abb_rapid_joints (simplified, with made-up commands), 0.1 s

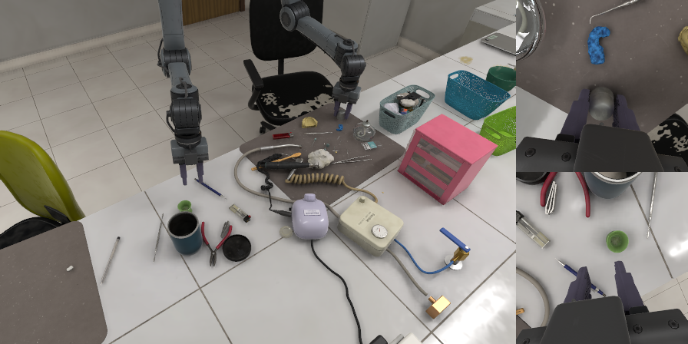R joints -2 5 34 102 5 -93 -4, 365 -535 895, 9 -17 -98, -58 -81 9, 34. L joints 15 -1 -11 71 -32 -85 -34, 491 131 803, 0 0 -100, -97 -23 0, 34. Torso joints 544. Base. Camera 917 -889 1593, -44 52 -73, 76 64 -1
T_ROB_R: MoveAbsJ [-2.4,5.3,34.4,101.7,4.6,-93.1,-3.6], v10, fine, tool0;
T_ROB_R: g_MoveTo 34.4;
T_ROB_L: MoveAbsJ [15.0,-0.6,-11.5,71.4,-31.9,-85.4,-33.7], v10, fine, tool0;
T_ROB_L: g_MoveTo 34.1;
Set_torso [544.0];
Set_base [0.0,0.0,0.0];

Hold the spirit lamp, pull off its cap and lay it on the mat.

T_ROB_R: MoveAbsJ [3.9,8.3,41.6,91.8,4.1,-93.1,-6.7], v400, fine, tool0;
T_ROB_L: MoveAbsJ [15.1,-0.5,-11.7,71.2,-31.8,-85.2,-33.6], v30, fine, tool0;
T_ROB_L: g_MoveTo 54.0;
